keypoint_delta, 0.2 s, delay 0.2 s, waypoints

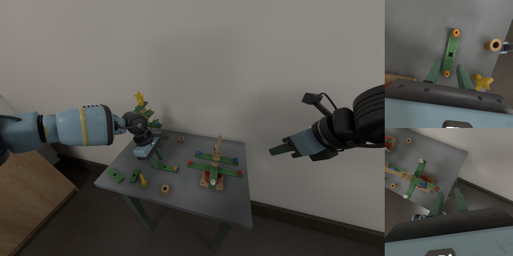R 252 282 255, -20 87 46, 92 0 39, 26. L -148 461 346, 25 97 -7, -25 0 -97, 38. Base. Head 0 38. Camera 1296, 0 62 79, 100 0 0

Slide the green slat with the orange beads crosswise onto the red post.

R500500501499499498499500499 L499520500501499500501499500 B500500500
